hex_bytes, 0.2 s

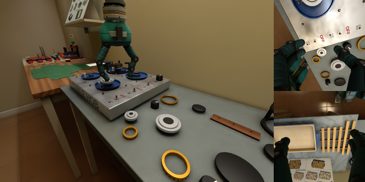R 399 -32 -308, 0 100 0, -71 0 71, 126, tips 0 -75 146, 12 74 147, -12 74 147. L -61 106 344, -2 100 1, 92 1 40, 63, tips 0 41 146, 12 -39 147, -12 -39 147. Base. Head 45 26. Camera 241, 0 44 90, 100 0 0

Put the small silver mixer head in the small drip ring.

80080080080080080000080080080080080080080080080061285F8BE7EF7F76F7806800800800800800800800800800800800800800800
